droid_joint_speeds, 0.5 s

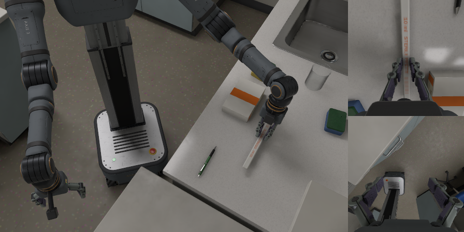R joints 49 0 51 0 -100 0, 642 -216 105, 0 0 -100, 0 -100 0, 106. L joints 27 38 60 43 -87 -63, 538 489 46, 13 -12 -98, -71 -71 0, 19. Torso joints 867. Camera 1051 37 1079, -54 12 -83, 23 97 0

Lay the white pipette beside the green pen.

[0.01, 0.00, -0.01, 0.00, 0.01, 0.00, 0.00, 0.14, -0.32, 0.23, -0.32, -0.23, 0.27, 1.00, 0.000]
